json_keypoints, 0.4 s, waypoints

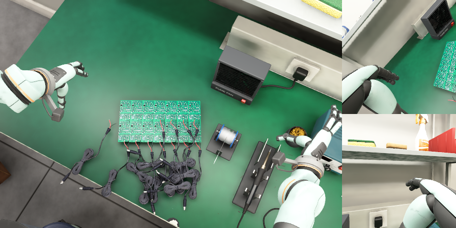R 740 -476 253, 66 49 -57, 74 -57 37, 81, tips 13 -31 89, 18 110 90, 3 111 91. L 555 58 258, 0 0 -100, -100 0 0, 81, tips 13 10 103, 18 -89 104, 3 -90 105. Camera 341 -314 1040, 32 15 -94, 46 -89 1
{"right": {"points": [660.1, -534.8, 321.0, 702.7, -447.6, 234.2, 776.7, -504.7, 271.5], "thumb": [13.3, -31.4, 89.1], "index": [17.6, 110.5, 89.8], "middle": [3.2, 111.1, 90.9]}, "left": {"points": [555.5, 57.7, 377.9, 505.0, 58.0, 258.0, 605.6, 58.0, 257.9], "thumb": [12.7, 10.3, 103.3], "index": [17.8, -89.0, 104.3], "middle": [3.4, -89.5, 105.2]}}

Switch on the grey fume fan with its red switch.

{"right": {"points": [732.3, -445.6, 357.8, 734.6, -369.0, 252.6, 826.5, -388.4, 288.6], "thumb": [12.4, -31.5, 89.0], "index": [17.5, 110.4, 89.9], "middle": [3.3, 110.4, 91.7]}, "left": {"points": [555.2, 57.8, 377.8, 504.8, 57.9, 257.9, 605.4, 57.9, 257.8]}}
